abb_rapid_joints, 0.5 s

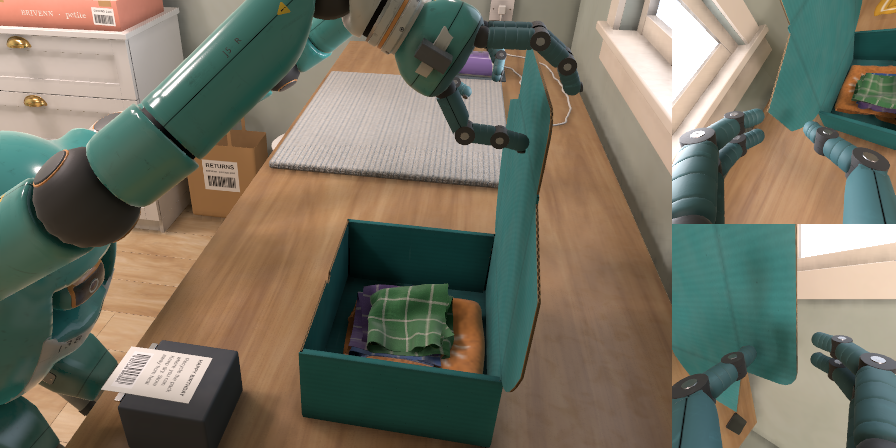R joints 155 37 -64 41 59 -75 34, 789 -73 1178, 88 4 -48, 48 2 88, 55, tips 0 -37 145, 12 36 147, -12 35 147. L joints 136 73 -52 53 -76 79 -146, 734 292 1089, 63 -51 -59, -78 -44 -45, 39, tips 0 29 145, 12 -28 146, -12 -28 147. Torso joints 231. Base. Camera 726 -640 1382, -20 83 -53, 97 23 0
T_ROB_R: MoveAbsJ [155.1,37.0,-64.4,40.8,59.4,-74.8,33.8], vmax, fine, tool0;
T_ROB_R: g_MoveTo 55.5;
T_ROB_R: Set_thumb [0.0,-37.0,145.3];
T_ROB_R: Set_index [11.5,35.8,146.8];
T_ROB_R: Set_middle [-11.5,35.4,146.8];
T_ROB_L: MoveAbsJ [135.9,73.1,-51.8,53.5,-76.4,79.2,-145.7], vmax, fine, tool0;
T_ROB_L: g_MoveTo 39.3;
T_ROB_L: Set_thumb [0.0,28.8,145.4];
T_ROB_L: Set_index [11.5,-27.7,146.5];
T_ROB_L: Set_middle [-11.5,-27.7,146.7];
Set_torso [231.2];
Set_base [0.0,0.0,0.0];

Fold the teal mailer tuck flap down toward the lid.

T_ROB_R: MoveAbsJ [153.9,38.7,-67.2,44.3,60.7,-73.4,36.5], vmax, fine, tool0;
T_ROB_R: g_MoveTo 55.4;
T_ROB_R: Set_thumb [0.0,-37.6,145.7];
T_ROB_R: Set_index [11.5,35.5,146.4];
T_ROB_R: Set_middle [-11.5,35.4,146.4];
T_ROB_L: g_MoveTo 38.9;
T_ROB_L: Set_thumb [0.0,28.9,145.4];
T_ROB_L: Set_index [11.5,-27.8,146.4];
T_ROB_L: Set_middle [-11.5,-27.8,146.6];
Set_base [-0.1,0.0,0.0];
